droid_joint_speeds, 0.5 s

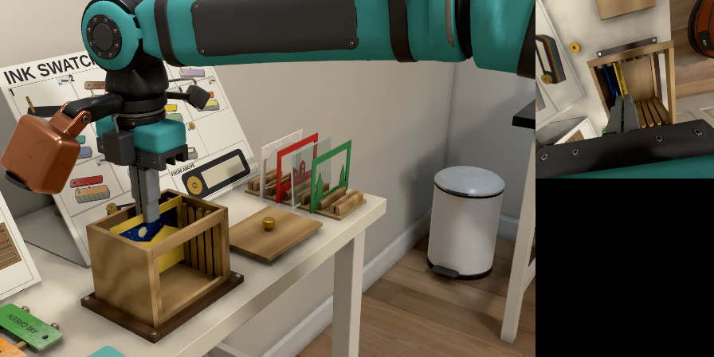R joints -30 24 72 0 83 -81, 788 421 914, 0 0 -100, -93 -37 0, 1. Camera 109 659 1247, 79 -48 -38, -53 -85 -1

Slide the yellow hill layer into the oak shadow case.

[0.00, 0.00, 0.01, 0.00, -0.01, 0.00, 1.00]
